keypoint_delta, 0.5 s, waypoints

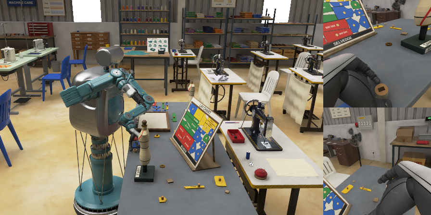R -95 496 1497, 71 70 7, 13 -3 -99, 63, tips 15 -6 125, 15 100 126, 6 44 74. L -156 838 1593, -14 82 -56, -97 1 26, 24, tips 15 -20 125, 15 -74 125, 6 -44 74. Base. Camera 854, 0 33 94, 100 -1 0

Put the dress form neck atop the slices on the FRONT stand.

R500500500500500505501499496t500500500i500500500m500500499 L500499499514502499486502506t500489500i500509500m500500501 B500499500
